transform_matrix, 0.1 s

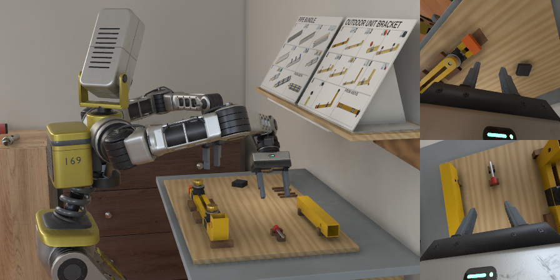R 479 -255 906, -10 -55 -83, -99 17 0, 62. L 411 91 916, -1 0 -100, 86 50 -1, 43. Base. Camera -269 -1788 1431, 33 92 -21, 94 -34 -1
right matrix: -0.137 -0.986 -0.096 0.479 -0.821 0.167 -0.547 -0.255 0.555 0.004 -0.832 0.906; gripper: 0.062
left matrix: -0.505 0.863 -0.005 0.411 0.863 0.505 -0.003 0.091 0.000 -0.006 -1.000 0.916; gripper: 0.043
base: 0.000 0.000 0.000

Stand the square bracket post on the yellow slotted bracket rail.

right matrix: -0.119 -0.987 -0.106 0.514 -0.738 0.160 -0.656 -0.277 0.665 0.000 -0.747 0.901; gripper: 0.064
left matrix: -0.505 0.863 -0.006 0.411 0.863 0.505 -0.003 0.091 0.000 -0.007 -1.000 0.916
